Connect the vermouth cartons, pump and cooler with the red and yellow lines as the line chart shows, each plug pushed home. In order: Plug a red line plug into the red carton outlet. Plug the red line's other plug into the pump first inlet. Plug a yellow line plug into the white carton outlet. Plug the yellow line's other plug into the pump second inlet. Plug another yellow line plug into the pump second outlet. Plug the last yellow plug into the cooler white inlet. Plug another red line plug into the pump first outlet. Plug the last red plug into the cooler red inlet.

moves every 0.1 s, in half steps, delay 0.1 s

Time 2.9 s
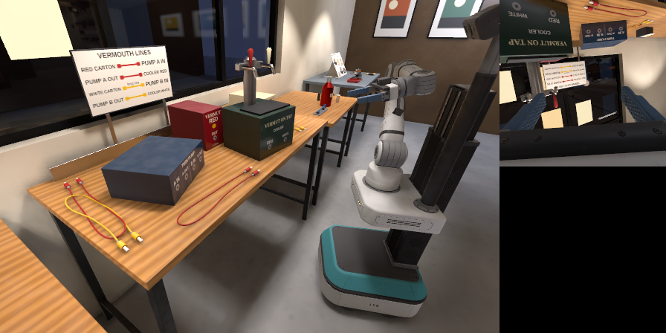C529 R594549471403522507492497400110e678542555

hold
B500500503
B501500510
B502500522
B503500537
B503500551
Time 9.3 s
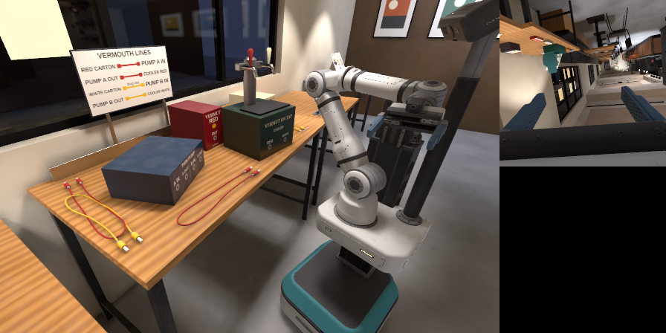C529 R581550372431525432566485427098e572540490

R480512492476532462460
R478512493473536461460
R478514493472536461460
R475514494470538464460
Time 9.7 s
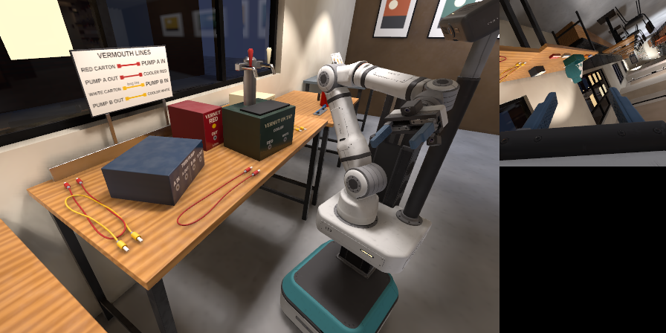C529 R577552371424533443543458420066e582535488

R473514495470540464464
R473514495471540466500
R471516497470540468500
R470516500469542471500
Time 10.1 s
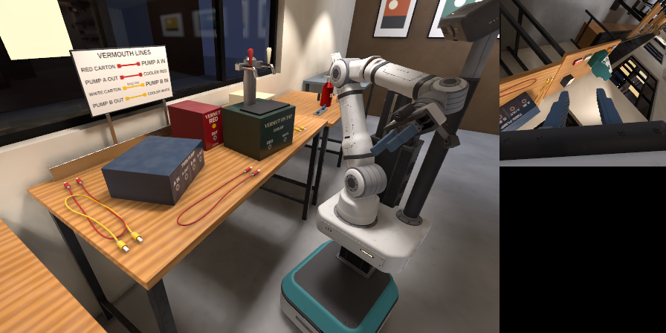C529 R571556370419542459503433426030e593530484

R468516501467544471500
R468516501467544473500
R467518503468546475500
R466518506469546477500
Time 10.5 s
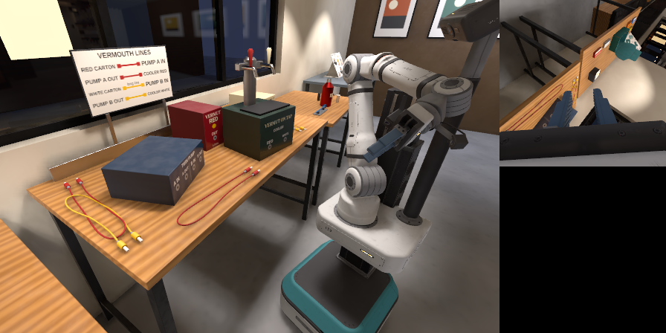C529 R564560370417550475468421448030e601526478

R464516506467546480500
R464518506468546482500
R463518509467548484500
R462518511468550486500
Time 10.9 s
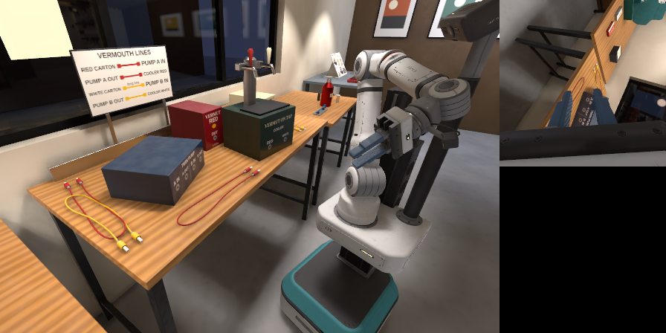C529 R558563371418556488448418477030e607523471

R462518513468550486500
R462518513468550488500
R461518516469550490500
R460518518469550492500
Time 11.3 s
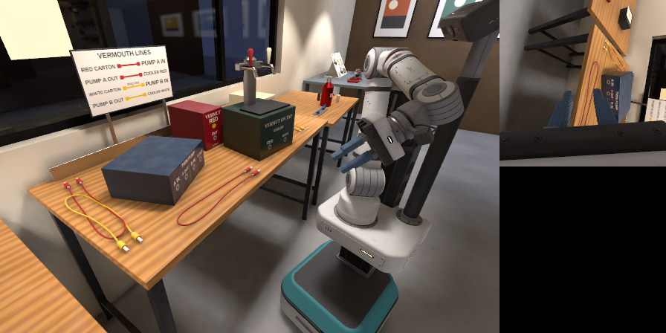C529 R549567375422563505439423521030e611521463

R459518521469550492500
R459520523470552494500
R459518523471552495500
R460518525471554497500
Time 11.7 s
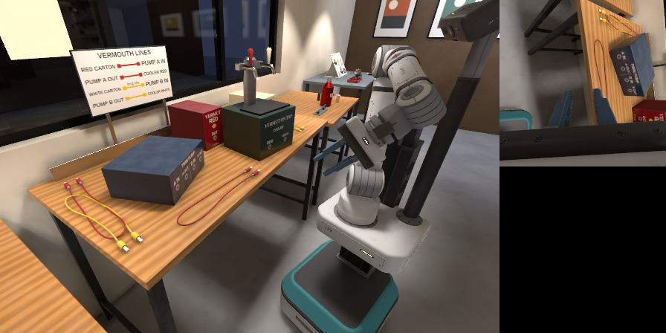C529 R540571379429568518451434557030e614519456

R459520529472554499500
R457520530473554501500
R458520532473554501500
R459520534475554502500
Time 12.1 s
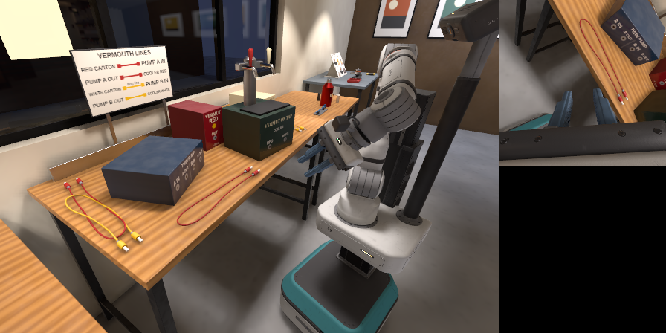C529 R533575385437572528474446580030e614518448

R459520535475554502500
R459518535476554504500
R460520537476556504500
R460520542479556505500
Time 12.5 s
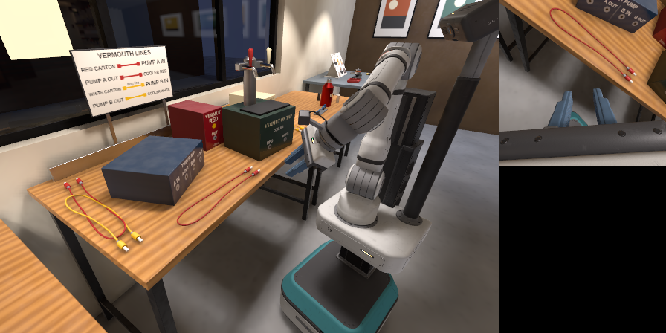C529 R524579392449577537509461592030e611517441

R460522544479556507500
R461522546481556507500
R461522546482556509500
R462522547484558508500
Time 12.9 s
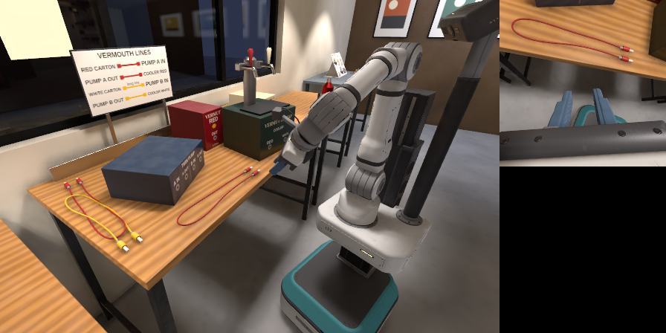C529 R515584402463581545551477583030e606517436

R463522551484558510500
R464524553484558510500
R462526556486556509500
R465526557486556509500
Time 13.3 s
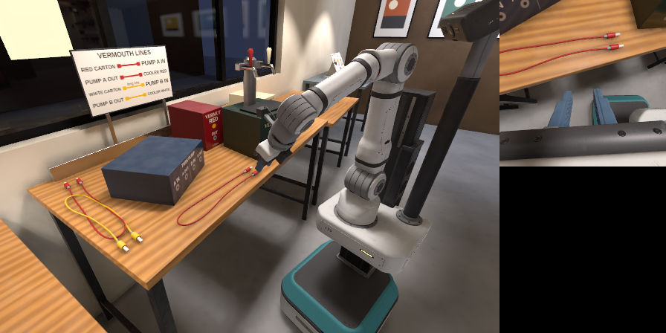C529 R509588412475584548578488561030e599517431

R466526561489558510500
R469526564489558510500
R468528566491558510500
R471532568491558512500
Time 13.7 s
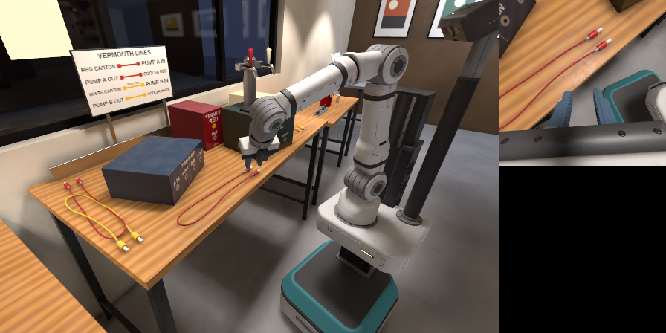C529 R501595426491587548598499520030e591518429

R474532571493558511500
R477532574493558511500
R478534576495558510500
R481538579495558510500
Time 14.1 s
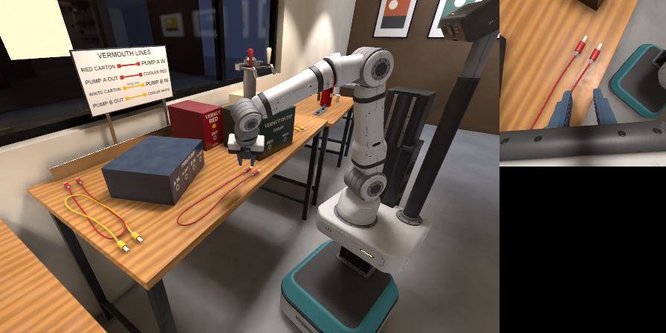C529 R497601439503589545599505484030e582520431

R486542579496556508500
R492544575496548508500
R497546565498540507500
R502544548499524504500
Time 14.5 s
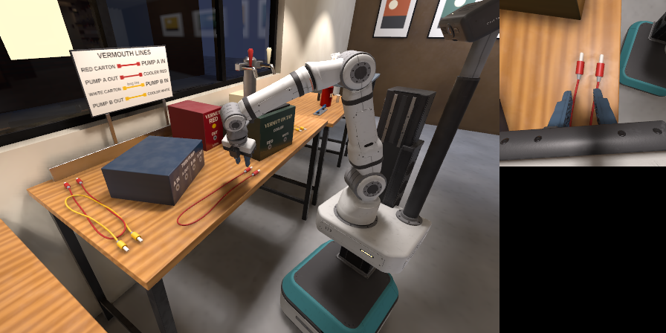C529 R495610454513591540586509451030e574522434

R502538531501512502500
R503522514
hold
hold
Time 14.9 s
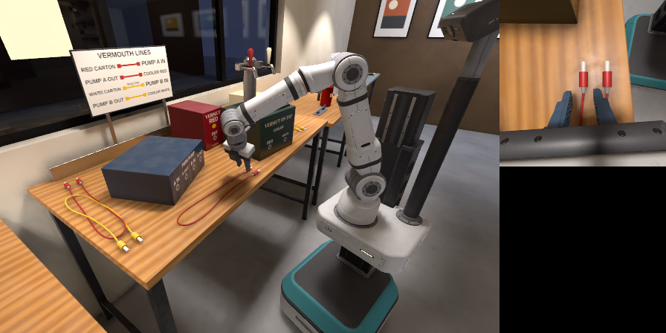C529 R495615458514591539584510446030e571523436

hold
R503500501500502500500
R504504505500504500500
R505508507500506500500
R505508507500506500500
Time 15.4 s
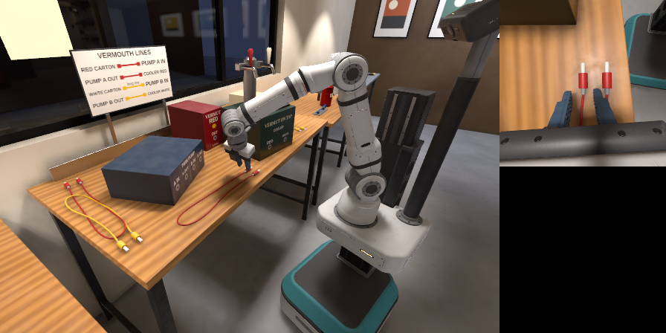C529 R496616459515591539582510444030e571523436

R505508507500506500500
R505508509500506500500
R505508509500506500500
R505508507
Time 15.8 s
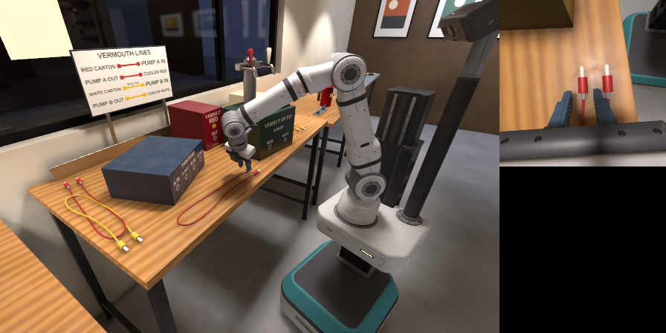C529 R497618461517591538580510440030e570524437

R504508505500502500500
R501510504
R501512504
R502512506
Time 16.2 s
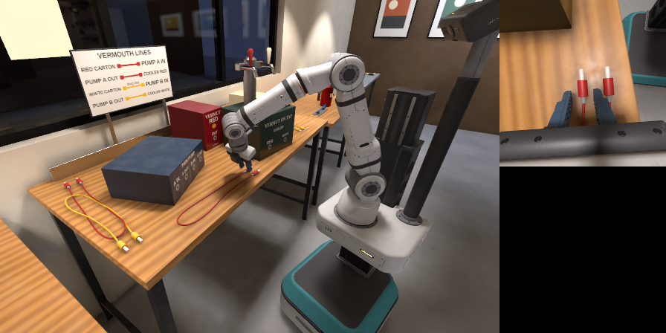C529 R497620462517591538579510440030e570524437

R502508506
R501506504
R501506502
R501508504
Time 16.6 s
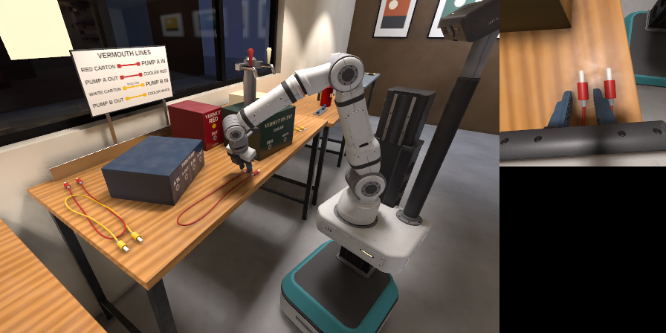C529 R498622462517591538579510440030e569524437

R501508504
R503508503
R503506501
R500500500
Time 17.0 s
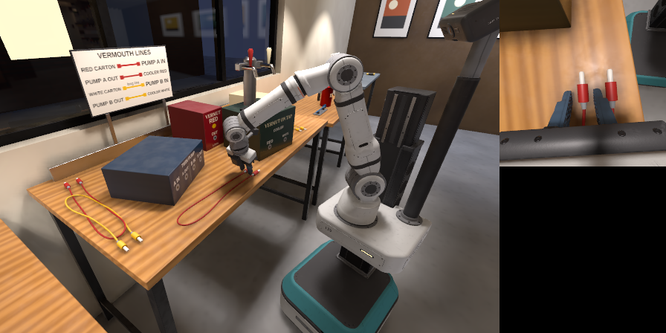C529 R498623463517591538579510440030e569524437

hold
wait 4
R500500500500500500470
hold
hold
